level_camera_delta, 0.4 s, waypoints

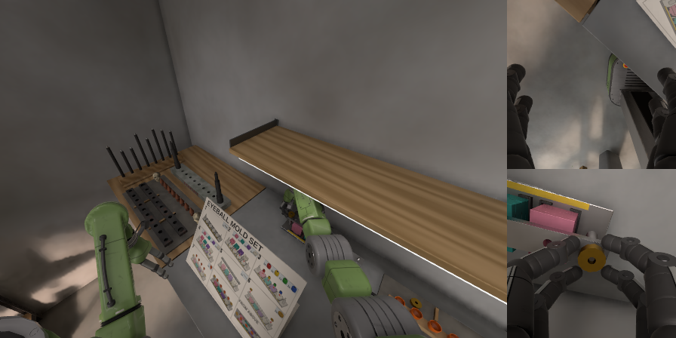R 178 656 540, 0 100 0, -90 0 44, 20, tips 18 -18 147, 18 18 147, -18 18 147, -18 -18 147. L -353 606 276, 0 100 0, 100 0 -7, 126, tips 18 74 147, 18 -74 147, -18 -74 147, -18 74 147. Base. Camera 742, 0 59 80, 100 0 0

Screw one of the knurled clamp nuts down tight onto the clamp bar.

R501500500500397500500t500500500i500500500m500500500r500500500 L500500500500500500500 B500500500
